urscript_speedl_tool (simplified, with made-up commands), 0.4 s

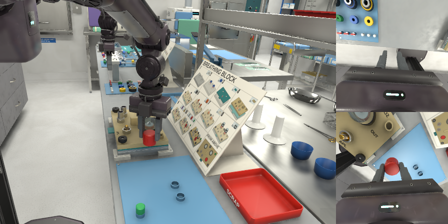R -35 360 644, 1 100 0, 95 -1 -32, 39. L -271 300 1196, 0 100 0, 28 0 -96, 27. Base. Camera 1321, 2 40 92, 100 -6 0

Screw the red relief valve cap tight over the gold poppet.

right: speedl(in_tool([0.153, -0.213, -0.049, 0.01, 0.02, -0.90]), a=5)
right: rq_move(255)
left: speedl(in_tool([0.000, -0.001, 0.001, 0.00, 0.00, 0.00]), a=5)
left: rq_move(193)
set_base([0.000, 0.000, 0.000])
